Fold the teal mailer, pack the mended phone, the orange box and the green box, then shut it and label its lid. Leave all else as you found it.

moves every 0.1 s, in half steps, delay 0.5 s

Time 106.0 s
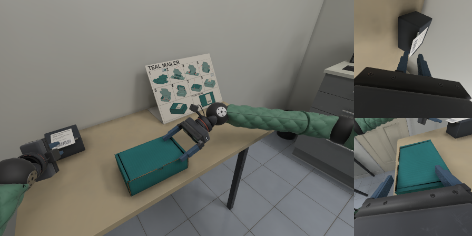C533 R494608365420536453448497585110e663605386 L394604364481540590477410536024e423595190

L504498501
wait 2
L502496500
hold
L501498506
L500504518
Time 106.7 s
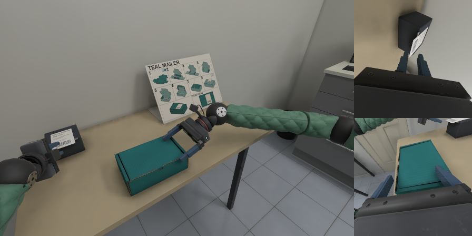C533 R493608365420536452448497585110e663605386 L395604364481540590476410536024e423595190

L497510527
L494512530
L496510529
L496510529
L498506523
hold
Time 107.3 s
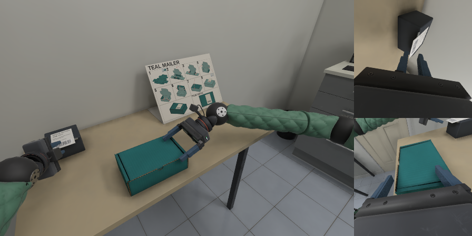C533 R494608365420536453448497585110e663605386 L394605368481540590476410536024e423596194

hold
L502496498
L502496500500500500476
hold
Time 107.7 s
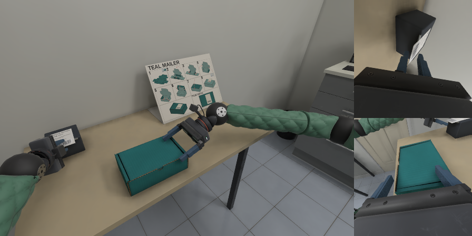C533 R493608365420536452448497585110e663605386 L393608374481540590476410536024e424598200

hold
hold
hold
hold
L504512497498500498500
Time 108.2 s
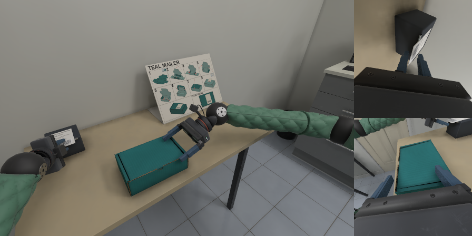C533 R493608365420536453448497585110e663605386 L392608374481540590476410536024e424598200

hold
hold
hold
L507498494
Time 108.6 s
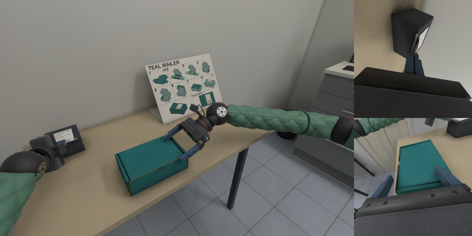C533 R494608365420536452448497585110e662605386 L392606374481538590477409534001e424598200

R502504500 L510486490
R502502498 L516470487
L523454483
R504502497 L536448485
